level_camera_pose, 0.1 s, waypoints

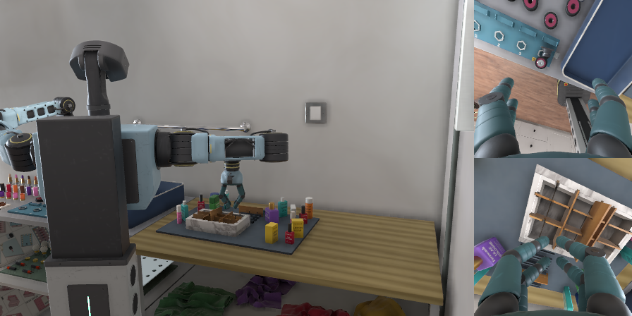R -30 504 1571, -1 100 0, -100 -1 8, 9, tips 19 -13 131, 19 12 131, -19 13 131, -19 -12 131. L -684 344 1690, 0 100 0, 100 0 0, 112, tips 19 66 131, 19 -66 131, -19 -66 131, -19 66 131. Base. Camera 599, 0 20 98, 100 2 0
R493626643499600500400499508009t500500500i500500500m500500500r500500500 L329586672500600500600500500112t500500500i500500500m500500500r500500500 B500500500

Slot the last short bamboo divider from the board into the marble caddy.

R500625655500600499410499457009 L329586673
